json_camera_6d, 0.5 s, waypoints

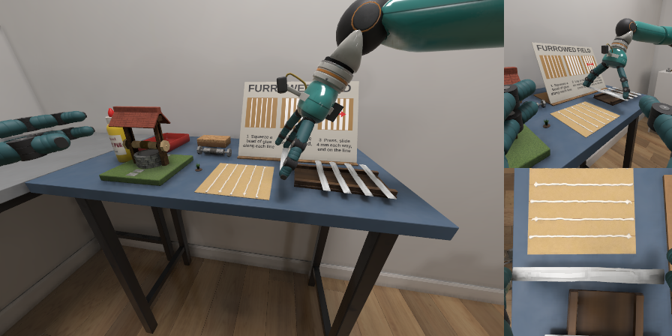R 68 -28 361, -42 78 46, 14 -45 88, 126, tips 0 -82 141, 12 80 143, -12 82 142. L -236 -45 213, 83 -35 44, 55 36 -75, 99, tips 0 59 146, 12 -58 147, -12 -57 147. Base. Head -5 25. Camera 988, 0 -91 -42
{"right": {"position": [0.068, -0.028, 0.361], "rotation": [-0.896, -0.438, -0.079, 0.139, -0.445, 0.885], "gripper": 0.126, "thumb": [0.000, -0.082, 0.141], "index": [0.012, 0.080, 0.143], "middle": [-0.012, 0.082, 0.142]}, "left": {"position": [-0.236, -0.045, 0.213], "rotation": [-0.106, -0.867, -0.487, 0.552, 0.356, -0.754], "gripper": 0.099, "thumb": [0.000, 0.059, 0.146], "index": [0.012, -0.058, 0.147], "middle": [-0.012, -0.057, 0.147]}, "base": [0.000, 0.000, 0.000], "head": [-0.092, 0.434]}

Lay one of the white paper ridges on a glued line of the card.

{"right": {"position": [0.017, 0.000, 0.376], "rotation": [-0.902, -0.420, -0.101, 0.113, -0.455, 0.883], "gripper": 0.126, "thumb": [0.000, -0.081, 0.142], "index": [0.012, 0.081, 0.143], "middle": [-0.012, 0.080, 0.143]}, "left": {"position": [-0.236, -0.046, 0.213], "rotation": [-0.106, -0.866, -0.488, 0.552, 0.357, -0.753], "gripper": 0.100, "thumb": [0.000, 0.059, 0.145], "index": [0.012, -0.058, 0.147], "middle": [-0.012, -0.058, 0.147]}, "base": [0.000, 0.000, 0.000], "head": [-0.091, 0.433]}
